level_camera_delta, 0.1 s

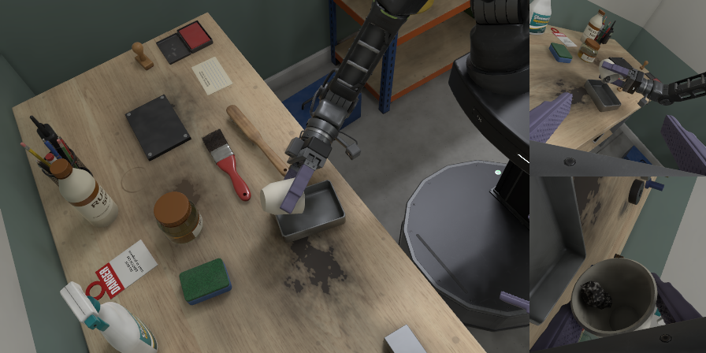R -91 824 456, -51 23 -83, 37 -81 -45, 71. L 271 673 259, -79 28 54, 44 -36 82, 110. Camera 920, -13 83 54, 99 15 0

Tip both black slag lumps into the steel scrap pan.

R504501499507491516490 L500500500500500500500
